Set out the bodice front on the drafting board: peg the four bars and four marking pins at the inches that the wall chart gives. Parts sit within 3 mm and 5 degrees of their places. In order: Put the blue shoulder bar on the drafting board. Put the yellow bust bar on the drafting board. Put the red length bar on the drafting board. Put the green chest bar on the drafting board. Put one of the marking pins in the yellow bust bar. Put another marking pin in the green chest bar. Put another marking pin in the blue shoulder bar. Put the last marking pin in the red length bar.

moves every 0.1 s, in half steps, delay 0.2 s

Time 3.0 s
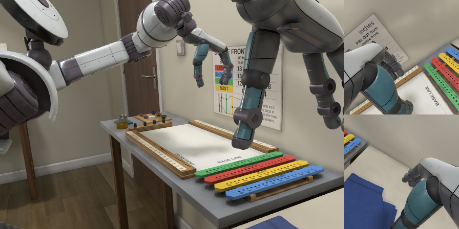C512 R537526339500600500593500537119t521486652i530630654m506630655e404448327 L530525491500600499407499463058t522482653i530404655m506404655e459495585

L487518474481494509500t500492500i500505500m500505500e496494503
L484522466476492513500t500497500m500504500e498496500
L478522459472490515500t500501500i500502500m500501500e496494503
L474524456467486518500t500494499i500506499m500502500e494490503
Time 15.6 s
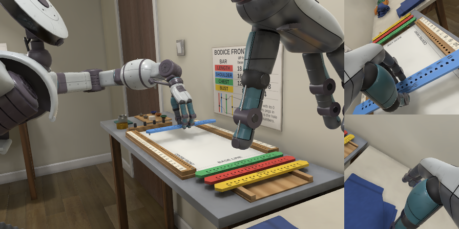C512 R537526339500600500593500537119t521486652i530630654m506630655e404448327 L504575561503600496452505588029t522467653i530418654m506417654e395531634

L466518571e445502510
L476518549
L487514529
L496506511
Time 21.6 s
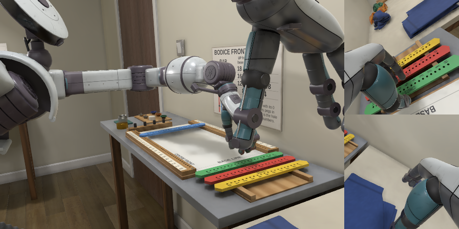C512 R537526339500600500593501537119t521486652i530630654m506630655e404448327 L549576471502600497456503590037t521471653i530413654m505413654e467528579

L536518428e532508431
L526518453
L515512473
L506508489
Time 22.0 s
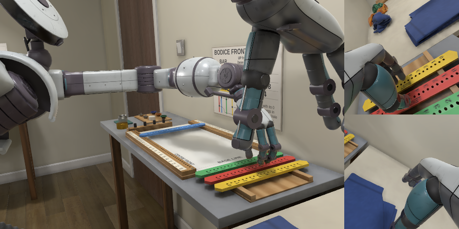C512 R537526339499600500593501537119t521486652i530630654m506630655e404448327 L557578456501600497456503590037t521471653i530413654m505413654e473529567

hold
hold
hold
L503510495
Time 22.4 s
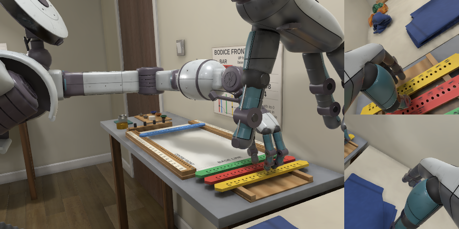C512 R537526339500600500593500537119t521486652i530630654m506630655e404448327 L559579452502600497456503590037t521471653i530413654m505413654e475530563

L506518491
L508522486
L508520486
L506518487
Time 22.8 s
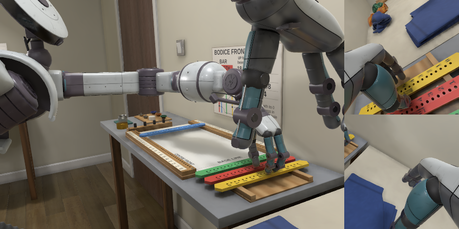C512 R537526339500600500593500537119t521486652i530630654m506630655e404448327 L560582451502600497456504590037t521471653i530413654m505413654e475531562

L506516489
L504514491
L505514493
L503508495
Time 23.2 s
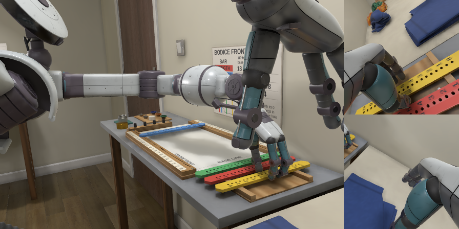C512 R537526339500600500593500537119t521486652i530630654m506630655e404448327 L561585448502600497456504590037t521471653i530413654m505413654e476533559

hold
hold
Lt500496500i500503500m500504500
Lt500494500i500504500m500505500
Lt500494500i500504500m500505500
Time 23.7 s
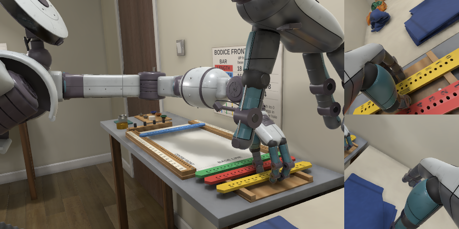C512 R537526339500600500593500537119t521486652i530630654m506630655e404448327 L561586448502600497456504590038t521471653i530413654m505413654e476534558

Lt500499500i500504500m500501500
Lt501493498i500503499m500502499
Lt501487496i500506498m500504498
Lt502481495i500509497m501506498
Li500510498
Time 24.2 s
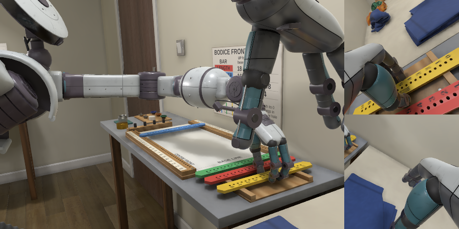C512 R537526339500600500593500537119t521486652i530630654m506630655e404448327 L561586447503600497456504590031t521468654i530417655m505417655e476534558

hold
Lm500507498
Li499510497
hold
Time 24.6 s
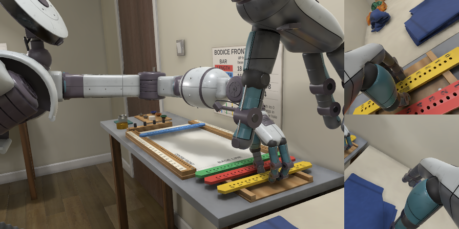C512 R537526339500600500593500537119t521486652i530630654m506630655e404448327 L561586448503600497456504590029t522466653i530417654m506417655e476534558

hold
L500492500
L498480502e501484504
L494464511e497474515
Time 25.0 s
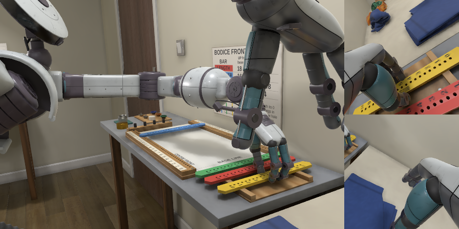C512 R537526339500600500593500537119t521486652i530630654m506630655e404448327 L561587448502600497456504590029t522466653i530417654m506417654e476534558

L488456525e491472528
L476454549e481476552
L466464571e469484575
L456478591e456494593
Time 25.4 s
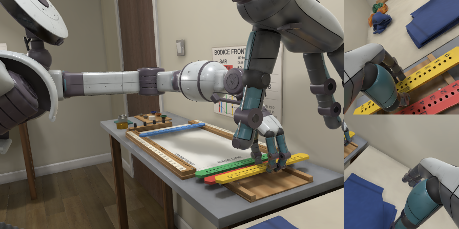C512 R537526339500600500593500537119t521486652i530630654m506630655e404448327 L560579451503600497456504590029t522466653i530417654m506417654e475530560

L452490602e449500599
L448498607e445504598
L448500607e440506594
L447498609e432508594
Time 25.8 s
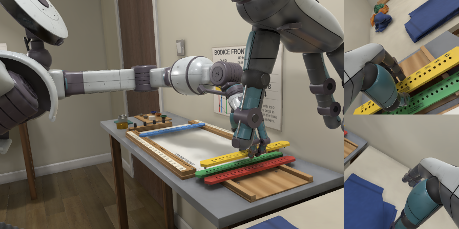C512 R537526339500600500593500537119t521486652i530630654m506630655e404448327 L551576469504600497456504590029t522466653i530417654m506417654e468528577

L447500609e427508591
L447500609e426504585
L449502609500502502500e425504579
L449502609e420506576
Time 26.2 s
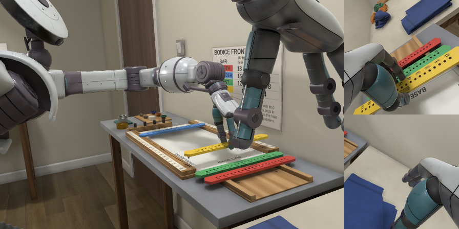C512 R537526339500600500593500537119t521486652i530630654m506630655e404448327 L540575490504600497456504590029t522466653i530417654m506417654e454529596

L449502609e419506570
L448502605t500483496e417508566
L449504601e417508560
L455510589e427506548
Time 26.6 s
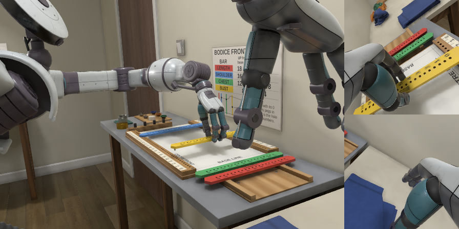C512 R537526339500600500593500537119t521486652i530630654m506630655e404448327 L529576512504600497457504590029t522466653i530417654m506417654e438530612

L465518576500500502500e438510538
L475520551e456510524
L485516531
L494506513
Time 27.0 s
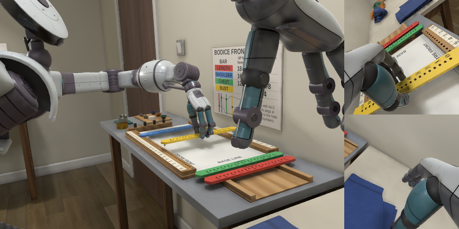C512 R537526339500600500593500537119t521486652i530630654m506630655e404448327 L521578529504600497456505590029t521466653i530417654m506417655e423532622

hold
hold
hold
L500502502
L500504500
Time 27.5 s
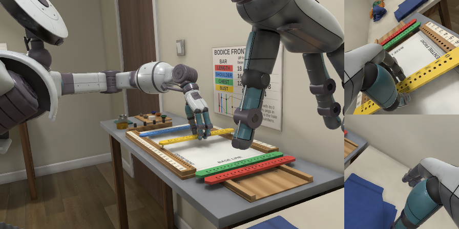C512 R537526339500600500593500537119t521486652i530630654m506630655e404448327 L520580531503600497457504590029t521466653i530417654m506417655e419533624

L500508500
L500508498502500500500
L498510500
L498510500
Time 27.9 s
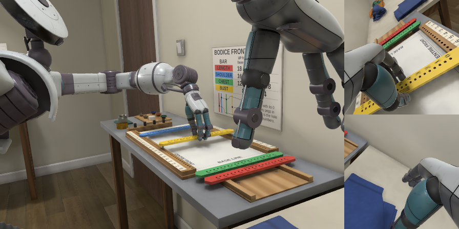C512 R537526339500600500593500537119t521486652i530630654m506630655e404448327 L520581532503600497457504590029t521466653i530417654m506417655e419534624

L498512500
L500512500
L500512500
L500510500
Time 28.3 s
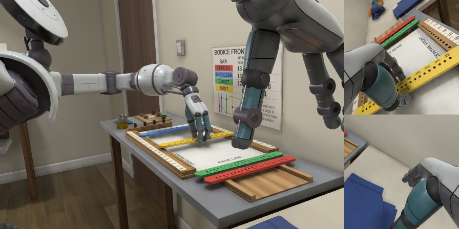C512 R537526339500600500593500537119t521486652i530630654m506630655e404448327 L519583532503600498456503590029t521466653i530417654m506417655e419535624

L500506500
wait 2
Lt501492498i500505499m500503499
Lt500499500i500501500m500501500
Lt500501500i500499500m500499500
hold
Lt500501500i500499500m500499500
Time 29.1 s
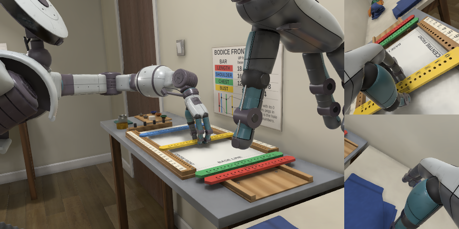C512 R537526339500600500593500537119t521486652i530630654m506630655e404448327 L519585531503600498456503590031t521468653i530416654m506416655e419536624

L500498500i500499500m500499500
L500492500t500503500i500497500m500497500
L502484498
L506472487
L513462473e524478489
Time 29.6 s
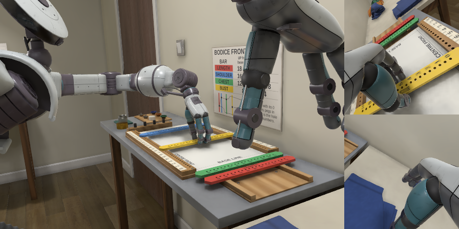C512 R537526339500600500593500537119t521486652i530630654m506630655e404448327 L519584532503600498456503590036t521470653i530414654m506414655e419536624

L526462451i500501500e543476478
L534472431e557484467
L541484415498500500500e567490457
L546494406i500499500e572494450
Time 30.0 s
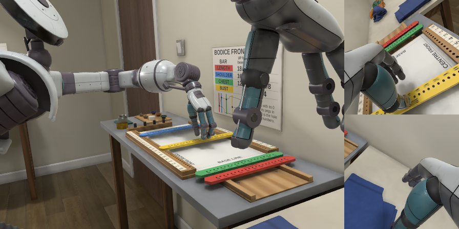C512 R537526339500600500593500537119t521486652i530630654m506630655e404448327 L523577525503600498456503590038t521471653i530413654m506413655e424532621

L549498402498500498500e577496441
L549498400e574498438
L549498400e570498436
L549500400497500496500e569498432
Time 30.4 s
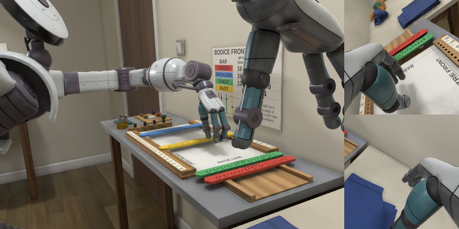C512 R537526339500600500593500537119t521486652i530630654m506630655e404448327 L534576503503600496457504590038t521471653i530413654m506413655e443530608

L549500400e566500429
L549500402e565500423
L547502404498500498500e561500422
L544508409e553500425
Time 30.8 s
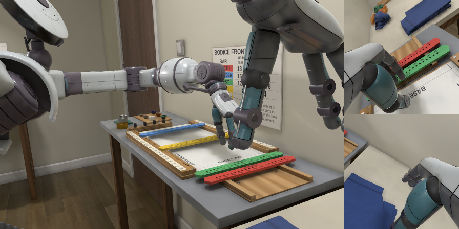C512 R537526339500600500593500537119t521486652i530630654m506630655e404448327 L542575486503600496457505590038t521471653i530412654m506413655e454530597

L538514420
L531516435
L520516456
L514512475
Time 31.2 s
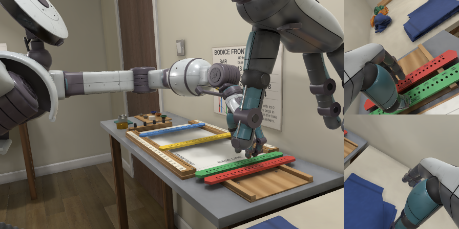C512 R537526339500600500593500537119t521486652i530630654m506630655e404448327 L551577468503600495457506590038t521471653i530412654m506413655e465530582

L506506489
hold
L500500500498500498500
hold
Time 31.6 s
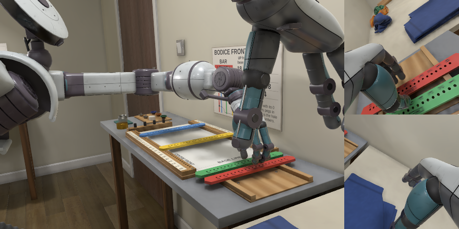C512 R537526339500600500593500537119t521486652i530630654m506630655e404448327 L553579463503600495457506590038t521471653i530412654m506413655e469532576

hold
L501508496
L504516489500498498500
L505522485
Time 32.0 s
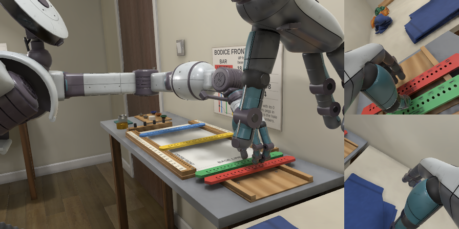C512 R537526339500600500593500537119t521486652i530630654m506630655e404448327 L554579463504600494457507590038t521471653i530412654m506413655e468532576

L508520486498500498500e506504489
L508518486e504508489
L506518489e504508489
L504516491
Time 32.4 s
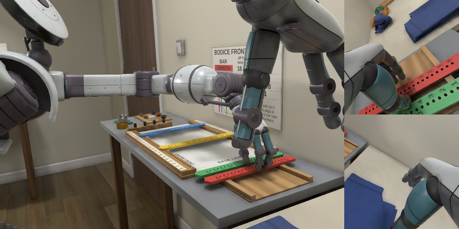C512 R537526339500600500593500537119t521486652i530630654m506630655e404448327 L555583460505600493456509590038t521471653i530412654m506413655e469534574

L505514493
hold
hold
hold
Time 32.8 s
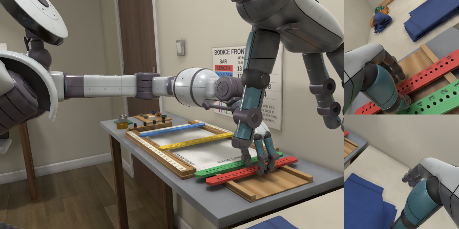C512 R537526339500600500593500537119t521486652i530630654m506630655e404448327 L556586459505600493456509590039t521472653i530412654m506413655e470535572

Lt500496500i500502501m500504500
Lt500494500i500504500m500506500
Li500505500m500506500
Lt501500500i500506500m500501500
Li500502500
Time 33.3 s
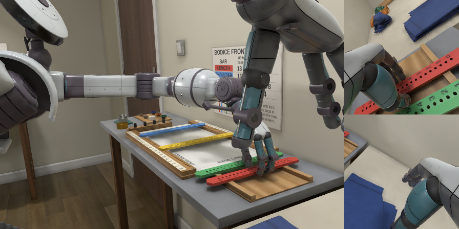C512 R537526339500600500593500537119t521486652i530630654m506630655e404448327 L556586459505600493456509590032t521468654i530415655m506416655e470536572

Lt501492498i500503499m500504498
Lt501484497i500506498m500506498
Lt501480495i500510497m500507498
hold
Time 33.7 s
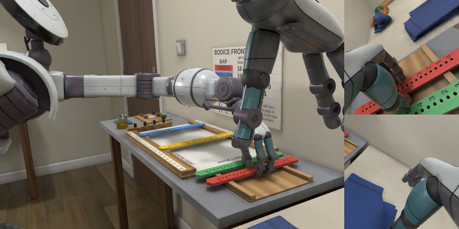C512 R537526339500600500593500537119t521486652i530630654m506630655e404448327 L556586459505600493456509590030t522468653i530417655m506417655e470536572

Li500511497m501508498
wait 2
L500492500
L498482500
L496466509
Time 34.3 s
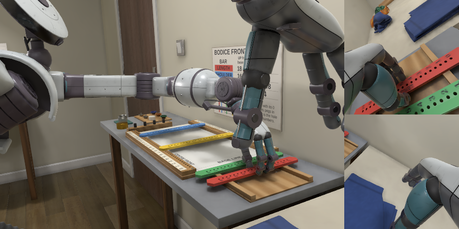C512 R537526339500600500593500537119t521486652i530630654m506630655e404448327 L556586459505600493456509590029t522467653i530418654m506418655e470536572

L488458523
L478456545
L468464567e468480561
L461476586e457484575
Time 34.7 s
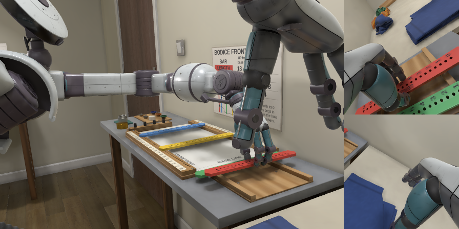C512 R538526339500600500593500537119t521486652i530630654m506630655e404448327 L554580462505600493456509590029t522467653i530418654m506418655e469533574

L455488598500500502500e448496581
L450496603e438506584
L448500603e432506584
L448502605e426506583
